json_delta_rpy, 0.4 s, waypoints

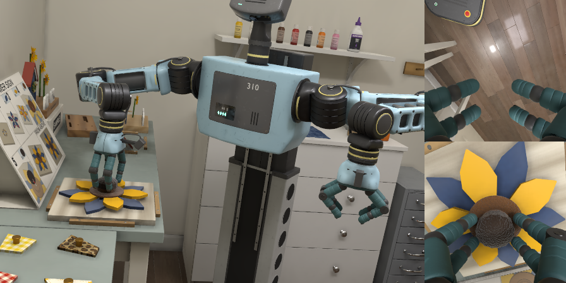R 411 -197 912, 0 0 -100, 92 38 0, 46, tips 18 -31 131, 19 31 131, -19 30 131, -19 -31 131. L 301 394 971, 0 0 -100, -26 97 0, 34, tips 18 25 109, 19 -25 110, -19 -25 110, -19 25 109. Base. Camera 1260 605 1355, -83 -49 -26, -53 84 12

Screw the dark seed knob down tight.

{"right": {"position": {"x": -0.1, "y": 0.7, "z": -0.4}, "rotation": {"roll": 0.2, "pitch": 0.5, "yaw": 16.7}, "grip": 0.19, "thumb": {"thumb_x": 0.0, "thumb_y": 4.2, "thumb_z": 0.1}, "index": {"index_x": 0.0, "index_y": -8.4, "index_z": 0.1}, "middle": {"middle_x": 0.0, "middle_y": -3.4, "middle_z": 0.1}, "ring": {"ring_x": 0.0, "ring_y": 4.2, "ring_z": 0.1}}, "left": {"position": {"x": 0.0, "y": 0.1, "z": 0.0}, "thumb": {"thumb_x": 0.0, "thumb_y": 0.4, "thumb_z": 0.0}, "index": {"index_x": 0.0, "index_y": -0.1, "index_z": 0.0}, "middle": {"middle_x": 0.0, "middle_y": 0.1, "middle_z": -0.2}, "ring": {"ring_x": 0.0, "ring_y": 0.1, "ring_z": -0.1}}, "base": {"forward": 0.0, "left": -0.1, "turn_left": 0.0}}
